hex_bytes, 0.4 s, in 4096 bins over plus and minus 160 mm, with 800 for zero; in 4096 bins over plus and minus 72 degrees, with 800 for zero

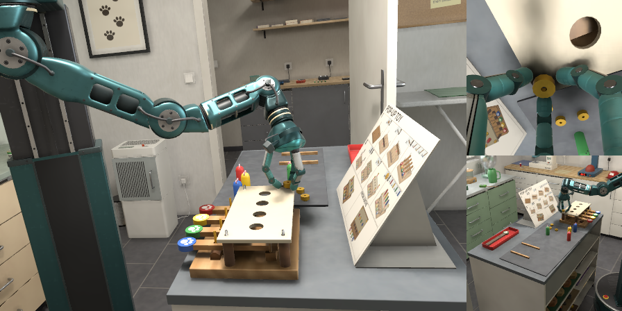R 106 356 932, 0 100 0, -47 0 88, 31, tips 0 -24 152, 21 12 152, -20 12 152. Base. Camera 466, -3 28 96, 100 10 0

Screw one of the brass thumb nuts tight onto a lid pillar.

8028017FC7F67FC2FBEB680084F8017DC7E880F8347DF80B800800800
